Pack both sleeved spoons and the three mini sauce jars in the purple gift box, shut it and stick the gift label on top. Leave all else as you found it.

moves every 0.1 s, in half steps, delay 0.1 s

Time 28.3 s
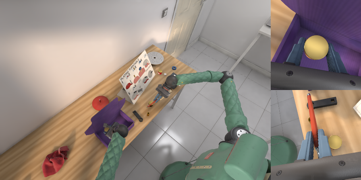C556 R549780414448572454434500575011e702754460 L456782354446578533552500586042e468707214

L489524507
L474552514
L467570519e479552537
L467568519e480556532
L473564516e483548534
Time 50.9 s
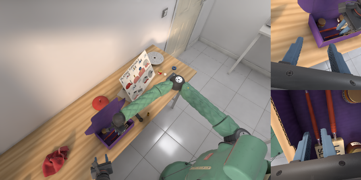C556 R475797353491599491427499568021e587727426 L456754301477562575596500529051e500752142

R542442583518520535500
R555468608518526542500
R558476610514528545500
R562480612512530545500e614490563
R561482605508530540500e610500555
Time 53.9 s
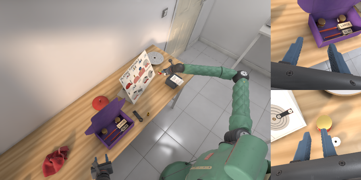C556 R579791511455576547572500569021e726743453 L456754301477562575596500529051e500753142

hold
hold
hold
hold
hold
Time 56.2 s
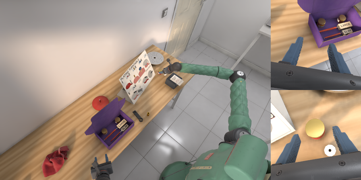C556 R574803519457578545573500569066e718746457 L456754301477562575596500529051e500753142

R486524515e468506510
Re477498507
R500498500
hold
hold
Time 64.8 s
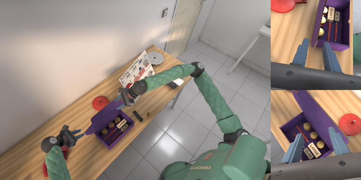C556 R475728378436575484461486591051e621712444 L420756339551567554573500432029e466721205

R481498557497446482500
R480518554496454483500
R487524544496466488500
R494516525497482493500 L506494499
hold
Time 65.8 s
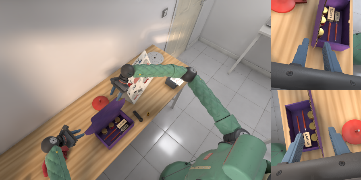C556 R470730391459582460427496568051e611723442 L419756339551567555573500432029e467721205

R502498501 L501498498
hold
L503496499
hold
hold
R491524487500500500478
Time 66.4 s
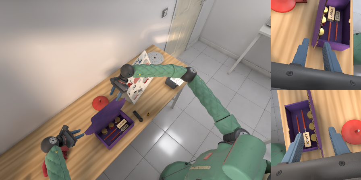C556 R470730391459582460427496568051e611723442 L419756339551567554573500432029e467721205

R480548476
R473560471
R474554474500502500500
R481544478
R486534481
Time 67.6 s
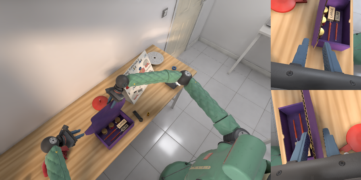C556 R462747383459582460427497569029e604731439 L419756339551567554573500432029e467721205

R506494499
hold
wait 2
R503496499500500500492
hold
hold
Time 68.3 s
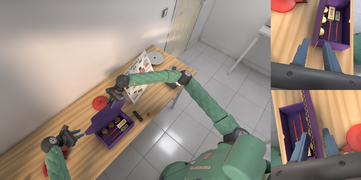C556 R462747383459582460427497569026e604730439 L419756339551567554573500432029e467721205

R504498500500500500492
hold
R503496499500500500495
R503496499
R503496499499500502497
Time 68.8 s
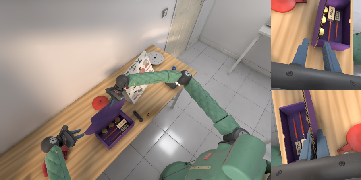C556 R462747383459582460427497569006e604731439 L419756339551567554573500432029e467721205

hold
hold
R506498499507500507500
R509500496519500519497
R513504491530500531500
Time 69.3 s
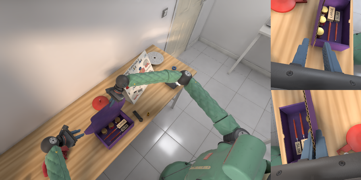C556 R462747383457582462427494569003e604730440 L419756339551567554573500432029e467721205

R515506491536500540500e536484518
R515508491540500542500e534486517
R511510493540500542500e531490515
R511512493540500542500e523498512
R513514491540498542500
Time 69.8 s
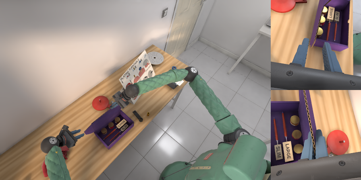C556 R465748380429570488439447559002e617724446 L419756339551567555573500432029e466721206

R513514491540498542500
R511516490539498539500
R510516492538498538500
R508518491538498538500
R507516493534498533500e491564504
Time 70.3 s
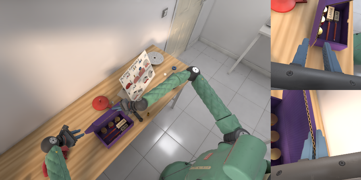C556 R467750379409542507463414536002e620730449 L419756339551567554573500432029e466721206

R504512493524498522500e490552501
R502510494516498515500e487586501
R502510497511498512500e487618499 Le494504520
R502508501507500507500e490588496
hold
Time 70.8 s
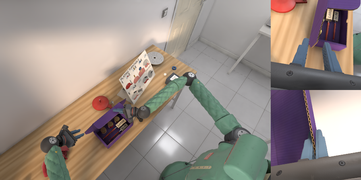C556 R468752377403518513484402515002e620749450 L419756339551567555573500432029e466720205

hold
hold
R495498508489502488527
R488492516477502476500
R488486519468502465500
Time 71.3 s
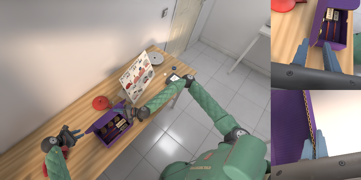C556 R468752378403519513483403516002e619753450 L419756339551567555573500432029e466721206

R501474513462502462500
R523458512461502461500
R544448513461500461500
R557452526458498462500e528458508
R562468544454498464500e540486516 L505498503
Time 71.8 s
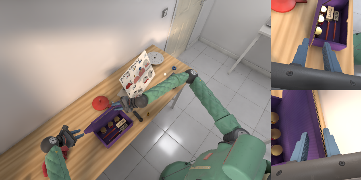C556 R470745382415553503454423545029e621736450 L419756339551567555573500432029e467721205

R556504564451496469500e545528522 L507514523502504504500
R547534579451494473500 L510530544504506505500
R542552591451492473500 L521540549
R540552587451492473500 L531542541502502501500
R530554569453492477500 L535536531
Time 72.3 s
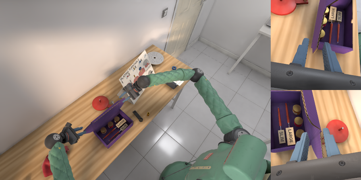C556 R483748399434570473435464567029e634743456 L421762346551567554571502430029e465723210

R520558551456494479500 L532530525
R497560517474496486500 L518514513
R475556487488498493500
R466550467497500498500
R470540469
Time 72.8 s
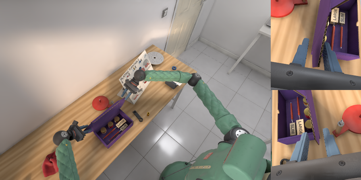C556 R483764408447567448428497570029e633759455 L426769351551567554571503430029e464725212

R484520480 L504496500
hold
R504496500
hold
hold
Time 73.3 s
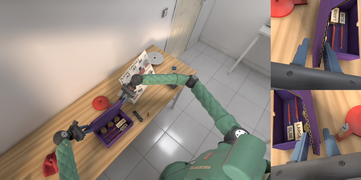C556 R480769405446567449429497570029e631761454 L427769352551567554571503430029e464725212

hold
L503496499
R501496498 L504494498
hold
hold
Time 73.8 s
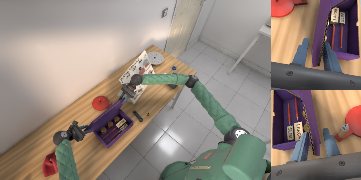C556 R479769404446567449429496570029e631761454 L426769351551567554571503430029e464725211

hold
R504498500500500500492 L503498499500500500492
hold
R503496499500500500492
R503496499500500500492 L504496500500500500492
R503496499500500500492
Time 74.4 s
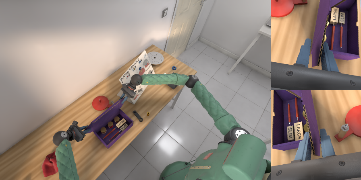C556 R479769404446567449429497570014e631761454 L426769351551567554571503430014e464725211

R504498500500500500494 L503496499499500502495
hold
R503496499500500500497 L503494499500500500497
hold
hold
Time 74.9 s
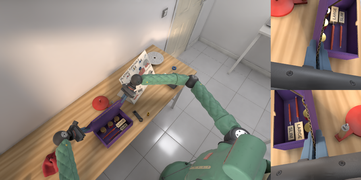C556 R479769405447567449429497570003e631761454 L426769351551567554571503430003e464725212

R504496498501508503500 L506496499502492501500
R509496494501520503500 L508496498502480501497e503498488
R511496490501532503500 L512496496503468499500
R511496490499540502500 L512496496503460499500
R508496491499544502500 L513496494501456498500
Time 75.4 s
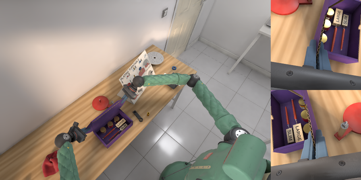C556 R480769404440567456438496579002e635759456 L427769351543567561579504439003e466724205

R505496492499546502500 L512496496501456498500
R505498492499546502500 L514496497501456498500e513484473
R505498492499544502500e489474498 L513496499501456498500
R504496490499544502500 L514496500501456498500e511486479
R502496489500544500500 L513496499501456498500e506498483
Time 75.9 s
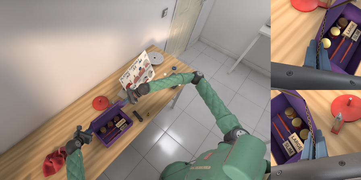C556 R482769401425565486478496598002e639749457 L430769350513565575598504479003e472721190

R502498489500544500500 L513498499501456498500e503502492
R501498491497546501500 L514498500501456498500e500506496
R501498491499546502500 L514498500501456498500e500498504
R502498489501544503500 L513498501503456499500e497496508
R502498489501544506500 L516500501505458503500e494510510
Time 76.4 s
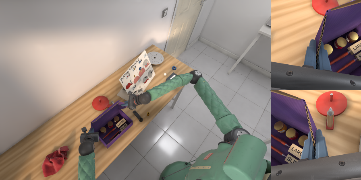C556 R482769398425564516519497598003e630747454 L432769349483564575598502520003e474720185

R502498489503544507500 L516498501505458503500e488528511
R500500488503544507500 L516500501506458502500
R500498488501542506500 L513500501506458502500
R499498490500544507500 L515498502507456500500
R501498491502544508500 L514498504507458500500
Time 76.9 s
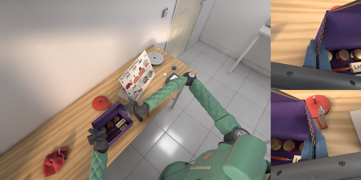C556 R481769395434559545555498583003e615747448 L436769349454560566583502556003e472724188

R506504487502540511500 L519504500507462500500e484498540
R514512478506532516500e453502473 L526514488509470501500e489504524
R525524471512520519500e471478482 L534526476511480502500e494520501
R534540465513508520500e486460489 L539542468512492503500e499540483
R536554466513500520500e489452491 L537556467514500504500e504548472
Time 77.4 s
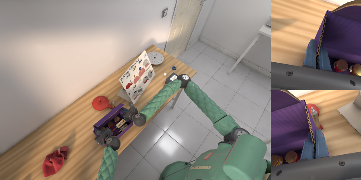C556 R484773390441546566576503565003e606741442 L441773347436552556565498576003e470728189

R530560472513498520500e484454485 L530564472513504506500e503548476
R522556481511498516500e477458481 L522560481511504502500e503540481
R515550488509498513500e478464482 L516554486507504500500
R510534495503498507500e484474485 L509536494506502499500
L506518499
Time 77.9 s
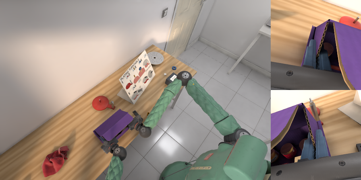C556 R490785383434527570574507567003e602729438 L447786341433540563566494574003e471737184

hold
R503502502
L503504499
R503496499500500500500
hold
hold
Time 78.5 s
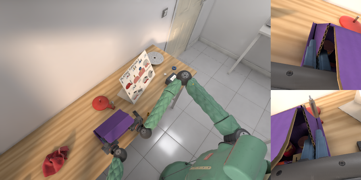C556 R490786383433526570573507568002e601728437 L448787341434540563567493574002e472737183

hold
R503496499499500502540
R503496499499500502540
R504496500500500500540
R503498499500500500540
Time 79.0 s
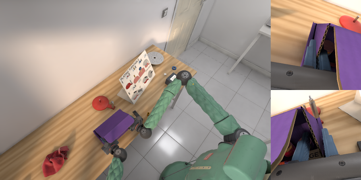C556 R490786383433526570573507568036e601728437 L448787341434540563567493574002e472737183

R502498501500500500528
hold
hold
hold
R512494489498500499500e493488493
R533486466e480436471
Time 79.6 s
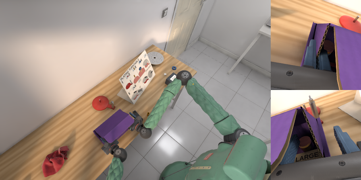C556 R490786384433526570573507568070e602728437 L448787341434540563567493574002e472737183

R556476441e470382446
R575466422e466348419
R581456414501494491500e480366426
R571446422502482478500e514400459
R553444439504472464500e542422489
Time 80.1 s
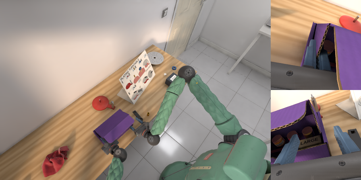C556 R506779366432529567571503570070e598694422 L447787340434540564567493574002e471737183

R534444458506464457500e561428501
R519448467507460455500e566448516
R508448472508458453500e567462521
R497454475507460455500e554466513
R476458478507460455500e535466496
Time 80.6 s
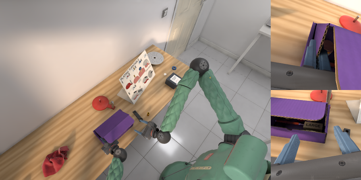C556 R512767356429551548543477587070e612681424 L448787340434540563567492574002e472737183

R451464481507460455500e511472486
R424472485507458455500e481488478
R406476488507458455500
R395478490507458455500
R395480490509460456500
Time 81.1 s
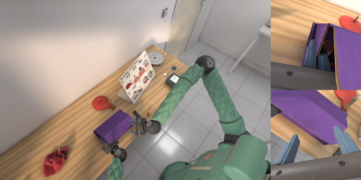C556 R497759351441576528496462593070e614674420 L448787340434540563567492574002e472737183

R397478491509460456500
R399478491509458456500
R401480492509460456500
R410480493507462459500
R428482495506470468500
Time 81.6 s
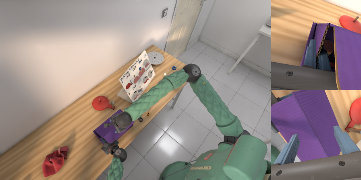C556 R466753348472594518445469577070e586685404 L448787340434540564567492574002e472737183

R452486498504478479500
R479492499504490490500
R497494501
hold
hold
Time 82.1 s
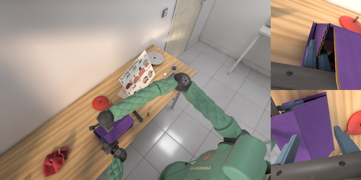C556 R456752348483597517431476569070e579688397 L448787340434540564567492574002e472737183

hold
L502502501
R503498502
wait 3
L503496499500500500500
hold
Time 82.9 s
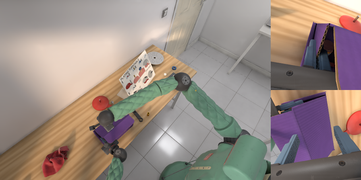C556 R456752348483597517431476569070e579688397 L448787340434540563567492574002e472737183

hold
hold
L503498499500500500518
hold
hold
L503496502
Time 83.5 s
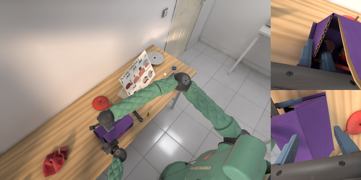C556 R456752348483597517432476569070e579688397 L447787340434540563567493574020e472737183

L509494496
L526484478498500499500
L547474456496502500500
L558466438490512505500e534506434
L553468432482522510500e545510415
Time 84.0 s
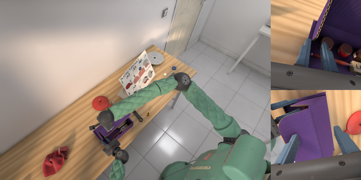C556 R456752348483597517431476569070e579688397 L452785336434542563567493574020e474738178

L531474437474530512500
L503480450469538511500
L475486468469544509500
L456486484473544505500
L441486503477542502500
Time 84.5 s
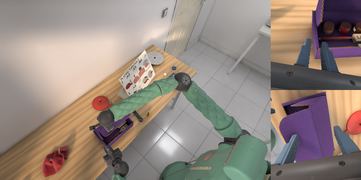C556 R457752348483597517432476569070e579688398 L457779321450551569585514551020e486742158

L435486516481542500500
L431488527483542497500e474462541
L427490537484542495500e462460564
L428490549487544494500e453470579
L434496560491546492500
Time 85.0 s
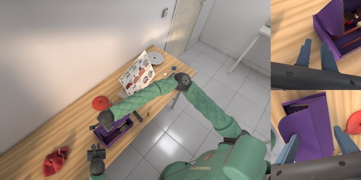C556 R456752348483597517431476569070e579689397 L437777327482565573598518508020e480735167

L436500571492548490500
L442504584493552489500
L454510592494554487500
L470518592497556486500
L488526587500558486500e452526669
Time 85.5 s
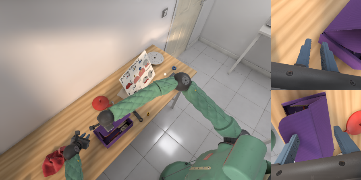C556 R456752348483597517431476569070e579688397 L421778345518570569594508468020e468732193

L502536575501558487500e465536660
L516542557504554490500e476540643
L529552540504548493500
R508500495 L539554527503538495500
R515510484 L548550521501522498500
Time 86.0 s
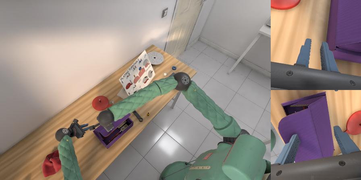C556 R456752348483597517431476569070e579688397 L422789363556565551568500426020e460739228

R522522476 L549538517
R522530476 L542522505
R519534481 L530512498
R517540485498500499500 L515504498
R514542490
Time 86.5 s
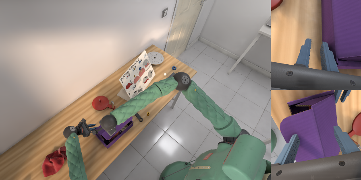C556 R460758343483597517432475569070e579689398 L432799366561565546560500420020e460744230

R509546496497500498500
R504544500496500495500
R501544503496500495500
R496542507494500494500
R489540514493500493500
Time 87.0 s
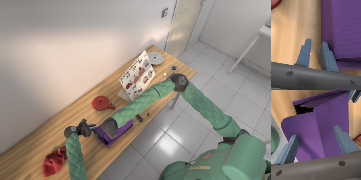C556 R462770342486598514431480569071e577695400 L432799366561565546560500420020e459744230

R484536521493500496500
R483536523497500498500
R488532516503500502500e482528491
R500534504511500512500e487508487
R508532495519500519500
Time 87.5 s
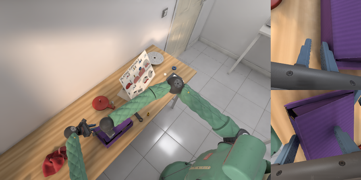C556 R458781346490599511430485570071e574703401 L432799366561565546560500420020e460744230

R510528495519500519500
R508520495515498514497
hold
R503502499502500501500
hold
